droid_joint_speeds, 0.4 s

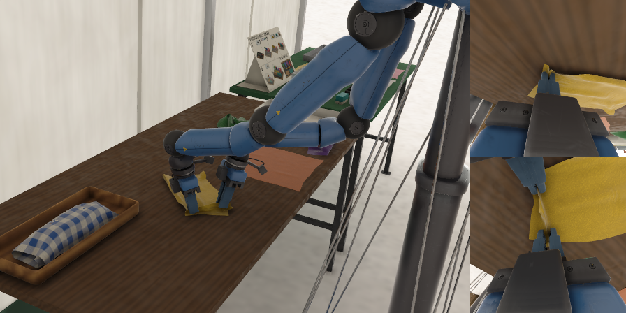R joints -26 7 79 5 -72 -21, 475 -5 823, 18 18 -97, 71 -70 0, 12. L joints -12 32 40 13 -81 55, 541 64 817, -18 -18 -97, 71 -70 0, 3. Torso joints 790. Base. Camera -92 1401 1632, 33 -86 -40, -92 -39 7

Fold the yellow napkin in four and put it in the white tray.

[-0.06, -0.02, 0.02, -0.01, 0.00, 0.06, 0.51, 0.00, 0.00, -0.01, 0.00, 0.00, 0.00, 1.00, 0.000, 0.000, 0.000, 0.000]
